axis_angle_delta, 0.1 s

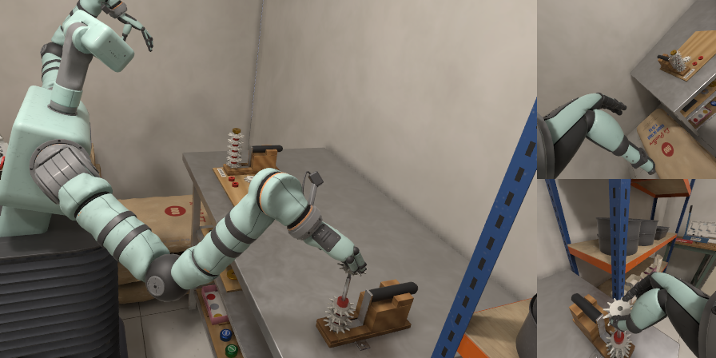R 595 -608 182, 63 16 -76, 24 -97 0, 17, tips 13 19 105, 12 59 106, 6 37 56. L 330 453 374, 0 0 -100, -100 0 0, 81, tips 13 10 103, 18 -89 104, 3 -89 105. Base. Camera 175 -1086 619, 39 82 -43, 92 -38 11

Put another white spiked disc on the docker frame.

right position: 0.0 0.1 -0.7; rotation: -0.25 -0.94 0.25 0.1; gripper: 0.1; thumb: 0.0 0.6 -0.1; index: 0.1 -0.6 -0.1; middle: 0.0 0.0 0.0
left position: 0.0 0.0 0.0
base: 0.0 0.0 0.0
